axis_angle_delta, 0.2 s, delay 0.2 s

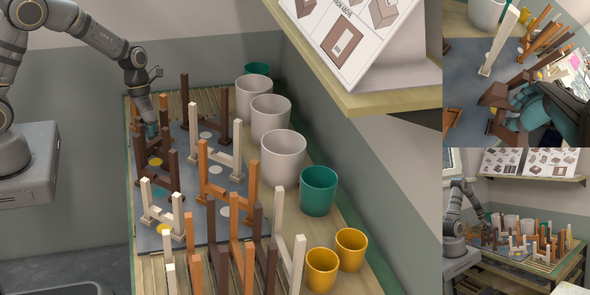R 436 105 128, -7 28 -96, 23 -93 -29, 24, tips 13 20 105, 19 57 105, 6 57 105. Base. Camera 412 -1085 929, 16 79 -59, 98 -20 -1

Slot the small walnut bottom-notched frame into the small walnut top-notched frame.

position: 0.0 0.0 -1.1; rotation: 0.20 -0.78 0.60 0.1; gripper: 2.5; thumb: 0.0 0.0 0.0; middle: 0.0 0.0 0.0
base: 0.0 0.0 0.0
